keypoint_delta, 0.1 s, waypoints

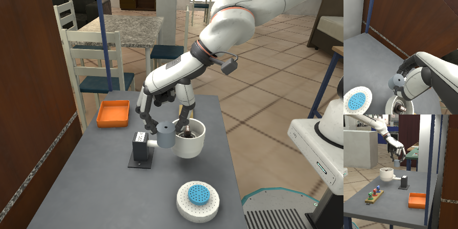R -4 361 498, 1 100 0, -100 1 5, 42, tips 21 35 176, 34 99 178, 9 98 177, -14 60 79, -31 59 72. Base. Camera 563, 1 55 84, 100 -3 0

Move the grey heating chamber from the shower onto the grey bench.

R474528466482500498512499496t502529492i498484496m500488495r500500500l501500501 B500500500
